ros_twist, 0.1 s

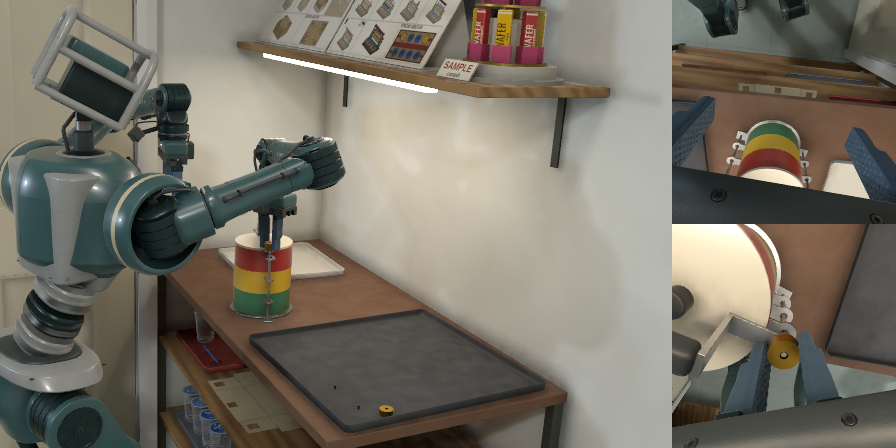R 442 -77 188, 0 -1 -100, 13 -99 1, 24. L 281 72 296, -1 1 -100, 43 90 0, 110. Base. Camera -782 -1447 725, 70 67 -26, 70 -71 5

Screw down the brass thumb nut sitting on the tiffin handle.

right_twist: {linear: {x: -0.003, y: 0.003, z: -0.002}, angular: {x: 0.02, y: -0.04, z: -2.08}}
right_gripper: {position: 0.000}
left_twist: {linear: {x: 0.000, y: 0.000, z: 0.000}, angular: {x: 0.00, y: 0.00, z: 0.00}}
left_gripper: {position: 0.110}
cmd_vel: {linear: {x: 0.000, y: 0.000}, angular: {z: 0.00}}
